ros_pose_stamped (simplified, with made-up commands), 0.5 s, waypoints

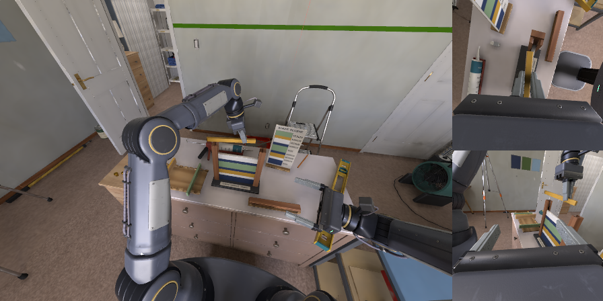R 339 -143 311, 29 95 -7, 94 -28 18, 110. L 575 44 327, 5 -32 -95, -99 -15 0, 11. Base. Camera 54 16 740, 72 15 -68, 20 -98 0
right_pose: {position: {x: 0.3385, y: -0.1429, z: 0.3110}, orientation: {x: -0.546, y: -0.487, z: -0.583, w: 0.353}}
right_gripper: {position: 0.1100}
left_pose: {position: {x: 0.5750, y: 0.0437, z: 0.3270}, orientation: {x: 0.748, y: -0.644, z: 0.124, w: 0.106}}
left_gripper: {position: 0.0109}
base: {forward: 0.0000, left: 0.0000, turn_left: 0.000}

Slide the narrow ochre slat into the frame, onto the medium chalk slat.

right_pose: {position: {x: 0.3385, y: -0.1431, z: 0.3110}, orientation: {x: -0.545, y: -0.488, z: -0.583, w: 0.353}}
left_pose: {position: {x: 0.5724, y: 0.0074, z: 0.3160}, orientation: {x: 0.699, y: -0.696, z: 0.115, w: 0.115}}
left_gripper: {position: 0.0002}
